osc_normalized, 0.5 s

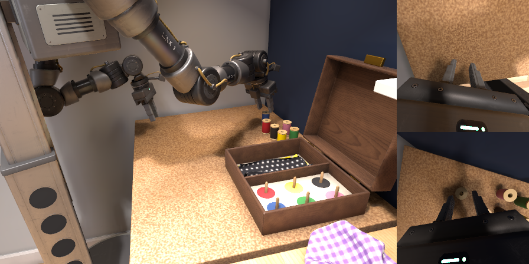R 678 -102 77, 37 5 -93, 13 -99 0, 42. L 304 127 72, 18 -16 -97, -67 -74 0, 31. Camera -60 -784 461, 47 76 -44, 83 -55 -6

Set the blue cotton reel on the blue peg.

[0.040, 0.013, -0.120, 0.000, 0.000, 0.000, 0.23, 0.000, 0.000, 0.000, 0.000, 0.000, 0.000, 0.44]
